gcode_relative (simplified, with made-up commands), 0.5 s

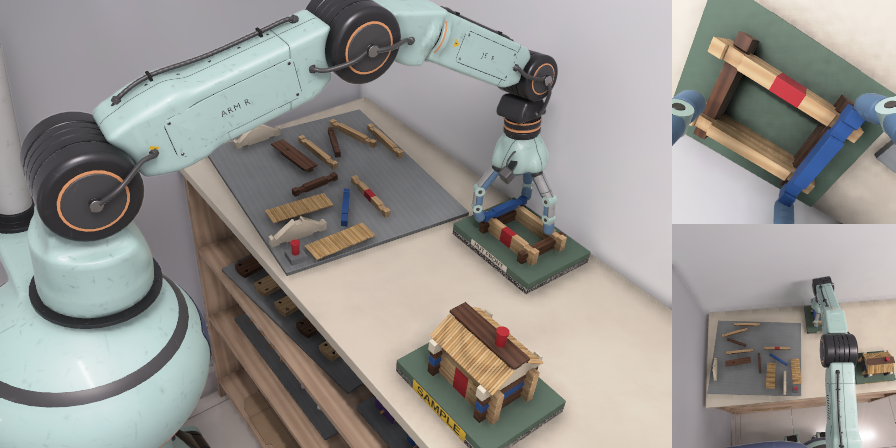R 668 -96 72, 0 -15 -99, 1 99 -15, 118, tips 0 -71 147, 57 32 146, -56 32 146. Base. Camera -150 -731 828, 44 65 -63, 83 -56 0

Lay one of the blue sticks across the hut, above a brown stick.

G91 G1 X0.3 Y0.5 Z-2.9 A0.0 B0.0 C0.0 S113.9
M100 (index) 23.3 5.2 -1.0
M100 (middle) -22.3 6.0 -0.7
